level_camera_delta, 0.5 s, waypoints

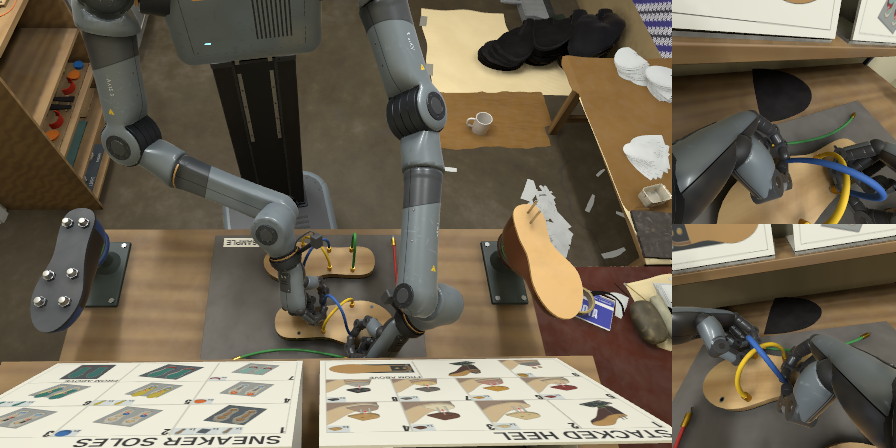R 3 947 326, 65 76 -1, -31 25 -92, 0, tips 16 39 106, 24 52 107, 6 45 63, -14 43 56. L 55 951 261, -62 67 40, 17 -38 91, 0, tips 16 -37 108, 24 -49 108, 6 -45 65, -13 -42 57. Base. Camera 998, 2 87 49, 100 -3 0

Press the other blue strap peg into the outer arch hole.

R491520498502501502501t504513494i499490494m500500500r500500500 L506508501500500499500t503484492i499512491m500500500r500500500 B500500500
